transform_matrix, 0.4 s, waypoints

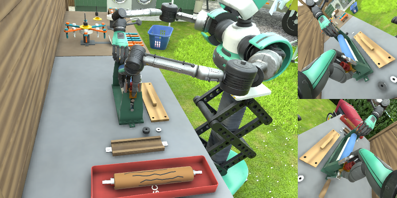R 587 -147 163, 3 1 -100, 0 100 1, 29, tips 15 25 124, 21 69 126, 4 69 126, -12 62 121, -28 64 109. L 587 156 163, 1 -1 -100, 1 100 -1, 29, tips 16 -26 124, 21 -70 125, 4 -70 125, -13 -65 122, -27 -67 109. Base. Camera 741 958 664, -23 -80 -55, -97 22 8
right matrix: -1.000 -0.001 0.031 0.587 -0.001 1.000 0.011 -0.147 -0.031 0.011 -0.999 0.163; gripper: 0.029; thumb: 0.015 0.025 0.124; index: 0.021 0.069 0.126; middle: 0.004 0.069 0.126; ring: -0.012 0.062 0.121; little: -0.028 0.064 0.109
left matrix: -1.000 0.005 0.006 0.587 0.005 1.000 -0.012 0.156 -0.006 -0.012 -1.000 0.163; gripper: 0.029; thumb: 0.016 -0.026 0.124; index: 0.021 -0.070 0.125; middle: 0.004 -0.070 0.125; ring: -0.013 -0.065 0.122; little: -0.027 -0.067 0.109
base: 0.000 0.000 0.000

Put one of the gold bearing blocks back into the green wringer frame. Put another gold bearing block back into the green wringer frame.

right matrix: -1.000 -0.001 0.031 0.587 -0.001 1.000 0.011 -0.146 -0.031 0.011 -0.999 0.164; gripper: 0.047; thumb: 0.015 0.016 0.124; index: 0.021 0.077 0.126; middle: 0.004 0.078 0.126; ring: -0.012 0.076 0.122; little: -0.028 0.079 0.109
left matrix: -1.000 0.006 0.006 0.587 0.006 1.000 -0.011 0.156 -0.006 -0.011 -1.000 0.163; gripper: 0.048; thumb: 0.015 -0.015 0.124; index: 0.021 -0.078 0.125; middle: 0.004 -0.079 0.125; ring: -0.013 -0.079 0.122; little: -0.027 -0.080 0.109
base: 0.000 0.000 -0.001
